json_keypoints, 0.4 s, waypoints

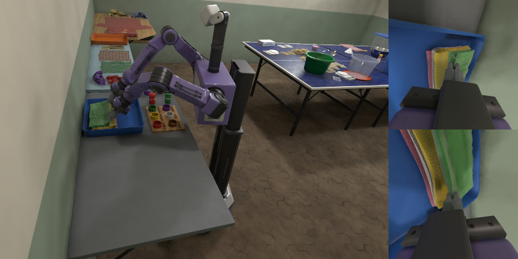R 640 -156 856, 63 12 -77, 75 14 64, 4. L 604 40 856, 63 12 -77, 75 14 64, 4. Base. Camera 349 1236 1632, -16 -81 -57, -99 11 11
{"right": {"points": [564.5, -170.8, 948.4, 630.9, -158.1, 848.5, 649.3, -154.6, 864.1]}, "left": {"points": [528.2, 25.4, 948.3, 612.8, 41.5, 863.9, 594.7, 38.0, 848.5]}, "base": [0.0, 0.0, 0.000]}

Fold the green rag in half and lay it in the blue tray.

{"right": {"points": [540.9, -175.2, 931.2, 608.2, -162.3, 832.0, 625.6, -159.0, 846.9]}, "left": {"points": [504.1, 20.9, 931.1, 587.6, 37.0, 845.8, 571.9, 34.0, 832.4]}}
